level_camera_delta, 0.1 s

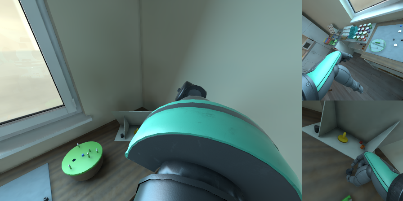R -10 681 544, -18 98 4, 2 -4 100, 19, tips 15 23 125, 15 71 126, 6 42 70, -10 40 62, -21 39 56. L -513 280 -353, 0 100 0, 99 0 16, 96, tips 15 12 123, 21 -106 124, 4 -106 125, -13 -107 122, -28 -104 102. Base. Head -69 28. Camera 712, 0 48 88, 100 -1 0

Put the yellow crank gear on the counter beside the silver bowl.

R500500500500500500501t500499500i500500500m500500503r500500502l500501503 L500500500 B500500500 E501500
